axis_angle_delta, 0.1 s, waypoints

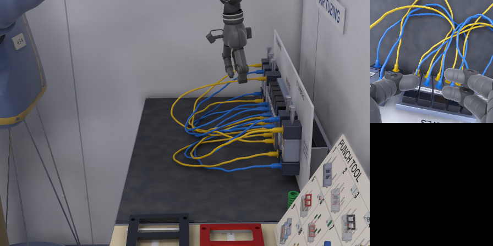R 853 -164 252, 9 2 -100, -20 98 0, 36, tips 0 -30 159, 15 29 160, -15 28 160. Base. Camera 773 -1792 821, -5 91 -40, 100 4 -3

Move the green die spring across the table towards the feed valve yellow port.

position: 0.2 -3.0 -0.2; rotation: 0.03 -0.23 0.97 2.3; gripper: 3.7; thumb: 0.0 0.0 0.0; index: 0.0 0.0 0.0; middle: 0.0 0.0 0.1
base: 0.0 0.0 0.0
